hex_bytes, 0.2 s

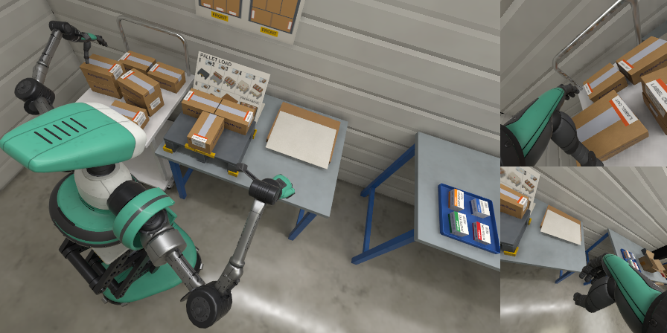R 161 795 371, -1 100 0, 70 0 71, 30, tips 15 24 125, 21 70 125, 4 70 125, -12 70 122, -28 72 109. L -690 929 1175, 1 100 0, -30 0 -95, 96, tips 15 28 114, 21 -122 114, 4 -122 115, -13 -123 112, -29 -119 90. Base. Camera 1160, 9 85 51, 99 -11 0

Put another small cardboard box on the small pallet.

800800800800800800AE98008008008008008008008008008008008008008008007D781392B8137ED7E2000800800800800800800800800800800800800800800800800800800
